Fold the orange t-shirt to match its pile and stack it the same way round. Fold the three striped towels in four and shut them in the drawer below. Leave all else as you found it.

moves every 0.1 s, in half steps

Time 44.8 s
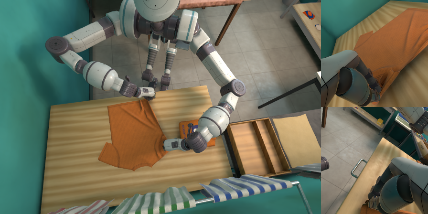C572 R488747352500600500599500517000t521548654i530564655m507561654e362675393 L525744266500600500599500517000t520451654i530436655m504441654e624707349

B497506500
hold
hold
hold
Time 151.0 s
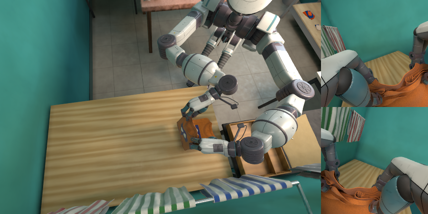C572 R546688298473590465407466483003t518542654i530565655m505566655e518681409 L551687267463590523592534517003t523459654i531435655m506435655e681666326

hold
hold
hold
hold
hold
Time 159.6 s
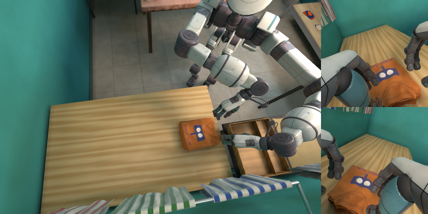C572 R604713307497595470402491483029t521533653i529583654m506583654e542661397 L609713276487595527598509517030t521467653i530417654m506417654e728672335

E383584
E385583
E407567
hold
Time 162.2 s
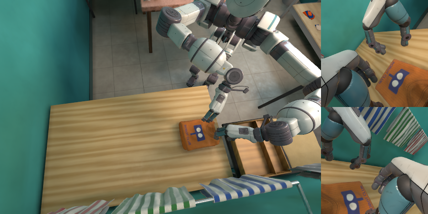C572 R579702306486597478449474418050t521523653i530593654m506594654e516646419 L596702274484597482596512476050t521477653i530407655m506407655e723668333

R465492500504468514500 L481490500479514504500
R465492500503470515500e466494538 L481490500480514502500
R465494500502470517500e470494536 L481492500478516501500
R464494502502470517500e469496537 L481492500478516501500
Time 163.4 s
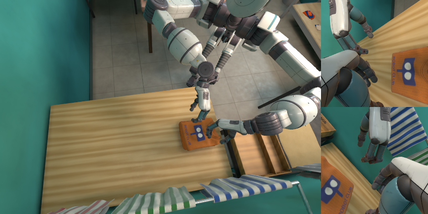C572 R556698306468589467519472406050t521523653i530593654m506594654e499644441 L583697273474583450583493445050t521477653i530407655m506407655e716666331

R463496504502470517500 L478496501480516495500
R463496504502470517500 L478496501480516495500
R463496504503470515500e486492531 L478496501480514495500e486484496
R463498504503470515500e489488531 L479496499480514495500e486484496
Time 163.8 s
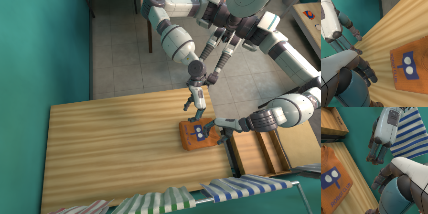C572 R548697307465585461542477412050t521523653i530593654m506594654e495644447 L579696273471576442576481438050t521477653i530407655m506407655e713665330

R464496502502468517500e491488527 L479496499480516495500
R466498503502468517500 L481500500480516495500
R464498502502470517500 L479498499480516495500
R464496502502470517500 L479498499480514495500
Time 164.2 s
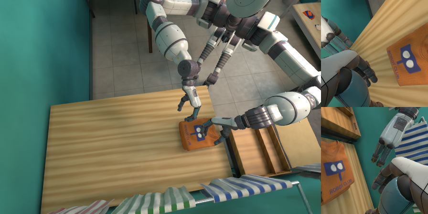C572 R541696307464581454562484423050t521523653i530593654m506594654e493642452 L574695272467568435568470434050t521477653i530407655m506407655e710664330

R465496500502470517500 L478498501480514495500
R469498501503470515500e491508511 L480498502480514495500
R481500500503480511500e494506506 L487498502488510497500
hold
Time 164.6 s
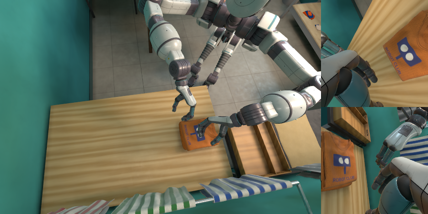C572 R535695307465577447576492436050t521523653i530593654m506594654e491644455 L570694272463561430561459432050t521477653i530407655m506407655e708663330

R500500500
hold
hold
R488500500501492510500 L491500499492506498500
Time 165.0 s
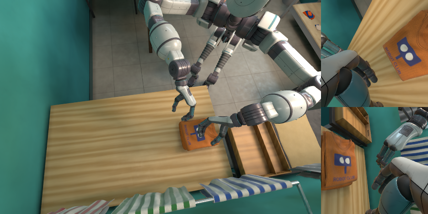C572 R535695307465577448577492436050t521523653i530593654m506594654e491644454 L571694272463561430561459432050t521477653i530407655m506407655e708663330

R477500500502484520500 L485500498484512495500
R469500501503480527500 L479500499480516495500
R468498500501482531500 L479500499480516495500
R470498499500484532500 L481498500480516495500
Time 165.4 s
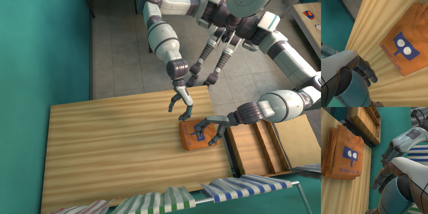C572 R529695307458571444584506446050t521523653i530593654m506594654e490645455 L567694272457553427553449432050t521477653i530407655m506407655e706663329

R472498500501486533500e507484500 L483498502480514495500
R474498501502486532500e507484500 L483498502480514495500
R472496500502484532500e505488499 L481500500478514494500
R469500501502484532500e504488500 L482498499477512496500
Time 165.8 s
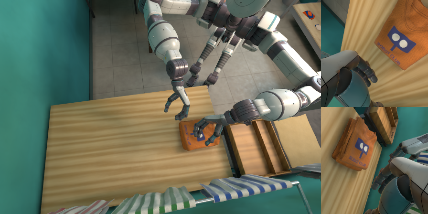C572 R524694306450561439586526455050t521523653i530593654m506594654e491643454 L563693272452544424544438435050t521477653i530407655m506407655e703662329

R470500499502484532500e504490500 L479500499475506495500
R472500500500486532500 L481500500474504496500
R474500501500486532500 L480500502474502496500e492484502
R472500500502484532500 L483500502474502496500
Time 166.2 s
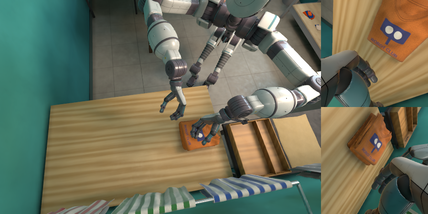C572 R517694306444549433582545464050t521523653i530593654m506594654e492641455 L559693271450532420540426446050t521477653i530407655m506407655e702661329

R474500501502484532500e497506501 L483498502475502495500
R472502500502486532500e491522499 L483502502475502495500
R472504500502486532500 L482502499475502495500
R473500498502484532500 L481502500475502495500
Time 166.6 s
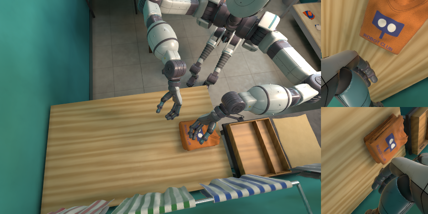C572 R512694306442538428574562473050t521523653i530593654m506594654e491644455 L555692271450519416536416459050t521477653i530407655m506407655e699659329

R475498499500484532500 L483502502475502495500
R475498499500486532500 L486500501473502495500
R475502499500486532500 L484500500473502495500
R478502498502484532500 L484502500475502495500
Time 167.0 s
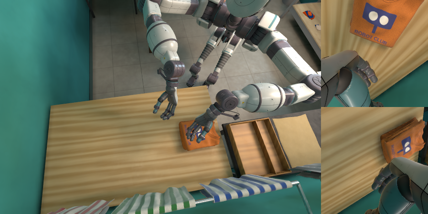C572 R507693305443524421560577481050t521523653i530593654m506594654e491643456 L552692271449505414533409475050t521477653i530407655m506407655e696659328

R478502498502486532500e495508504 L482504499475502495500
R476504497497494533500e491520504 L484504500474502496500
R476506497490500533500e492522498 L484504500474504496500
R480504495485504533500 L484502500475502495500
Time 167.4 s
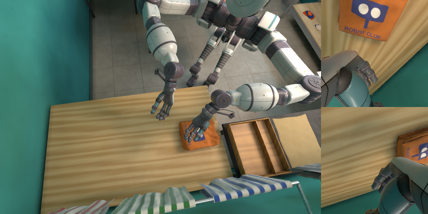C572 R502693304444510418542589482050t521523653i530593654m506594654e489646456 L549692271447492415529405490050t521477653i530407655m506407655e693660328

R481502496485506533500 L483502497474502496500
R481506496486506531500 L482504499473500498500
R481506496488504532500 L482506499474498501500
R482506494485504533500 L481506500476496502500
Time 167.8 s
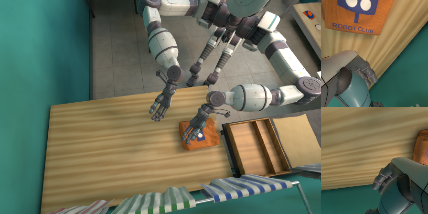C572 R498693304442490419521594473050t521523653i530593654m506594654e489649455 L545692271447478418527404507050t521477653i530407655m506407655e688663327

R481504496485506533500 L482506499475496504500
R481504496485506533500 L482506499474496505500e470522496
R482506494487504534500 L482506499474496505500e470522496
R482506494487504534500 L480504498474496505500
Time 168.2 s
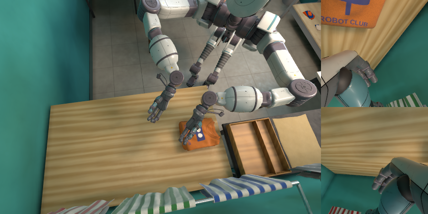C572 R494693302444469423498593463050t521523653i530593654m506594654e489654452 L542692271450463422530408525050t521477653i530407655m506407655e683667326

R482506494485504533500 L480508498475496504500
R481504493485506533500e502528480 L480508498474496505500
R482506494486504531500e505524480 L482508499476496505500e482520499
R487506495489504526500 L486508501479496504500e470524499
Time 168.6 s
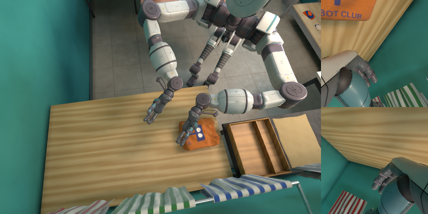C572 R491693301451450429477586455050t521523653i530593654m506594654e489660448 L538693270453449428531414541050t521477653i530407655m506407655e677673325

R490504497491504520500 L489502498485496503500e475520499
R496504500496502511500 L495506501492498502500
hold
R499496502
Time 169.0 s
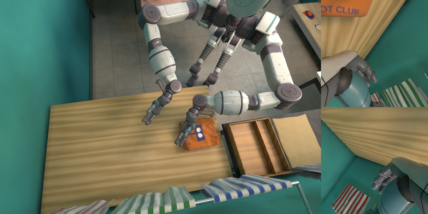C572 R490693301455443431468582452050t521523653i530593654m506594654e489662446 L536693270455443432532418548050t521477653i530407655m506407655e674675325

hold
hold
L498502499
L498502499
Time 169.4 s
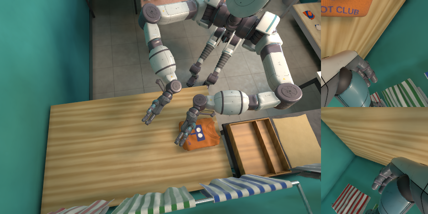C572 R490693301455443431468582452050t521523653i530593654m506594654e489662446 L536693270455443432532418548050t521477653i530407655m506407655e674675325

R500500500 L498502499
hold
hold
E506492
E524468
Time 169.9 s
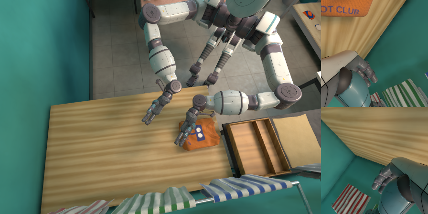C572 R490693301455443431468582452050t521523653i530593654m506594654e489663446 L536693270455443432532418548050t521477653i530407655m506407655e674675325

E549435
E572404
R498500499 E584388
E580393
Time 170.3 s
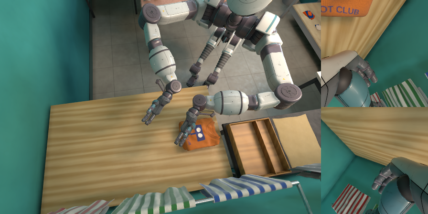C572 R489693301455443431468582452050t521523653i530593654m506594654e489663446 L536693270455443432532418548050t521477653i530407655m506407655e674675325

E561419
hold
hold
hold
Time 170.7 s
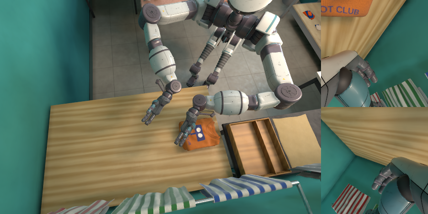C572 R489693301455443431468582452050t521523653i530593654m506594654e489663446 L536693270455443432532418548050t521477653i530407655m506407655e674675325

L499500498
hold
L500500500
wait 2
B500497502
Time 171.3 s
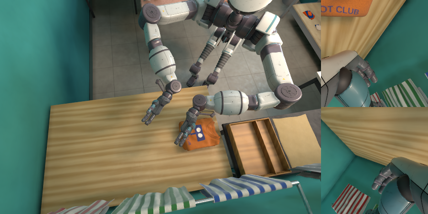C572 R489693301455443431468582452050t521523653i530593654m506594654e489663446 L536693270455443432532418548050t521477653i530407655m506407655e674675325

B501494505
B501491509
B501488511
B501485513
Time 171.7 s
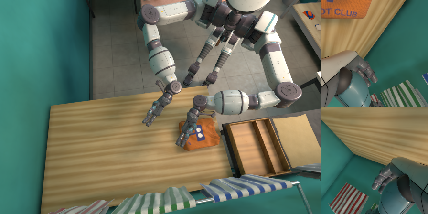C572 R491693299457443430470582451050t521523653i530593654m506594654e488663444 L538693269457443430531418548050t521477653i530407655m506407655e675675327

B502482516
B502479519
B503476521
B503474523
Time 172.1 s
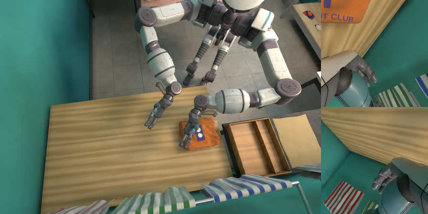C572 R494693294461443428472582450050t521523653i530593654m506594654e483663440 L543693267460443428528418550050t521477653i530407655m506407655e676675332

B503472526
B503469528
B504467530
B504465531
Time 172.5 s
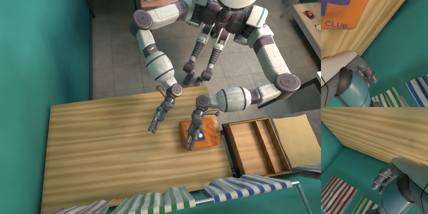C572 R499693288467443425476582448050t521523653i530593654m506594654e477663433 L550693265466443425524418552050t521477653i530407655m506407655e677675340

B504464533
B504462535
B505460536
B505459537
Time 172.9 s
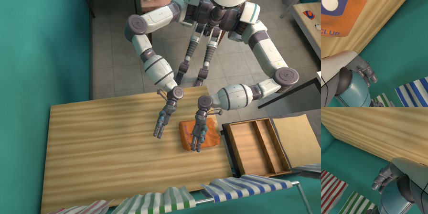C572 R506693281474443422481582446050t521523653i530593654m506594654e470663423 L559693263474443422519418554050t521477653i530407655m506407655e678675350

B505458537
R500502500 B505458538
B505457539
B505457539
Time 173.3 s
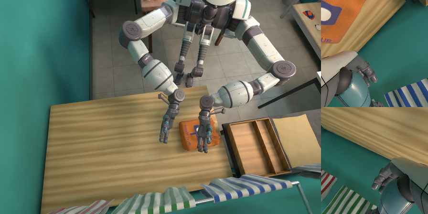C572 R514693274482443420487582444050t521523653i530593654m506594654e463663412 L569693262482443420513418556050t521477653i530407655m506407655e678675361

B505457539
B506457539
B506458538
B505458537
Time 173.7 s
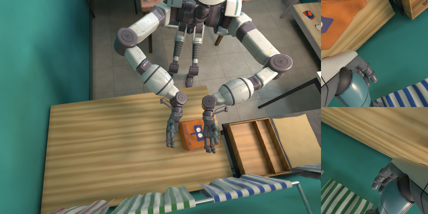C572 R523693268491443419494582443050t521523653i530593654m506594654e458663399 L578693262491443419507418557050t521477653i530407655m506407655e677675372

B504459537
B504460536
B505462535
B505464533
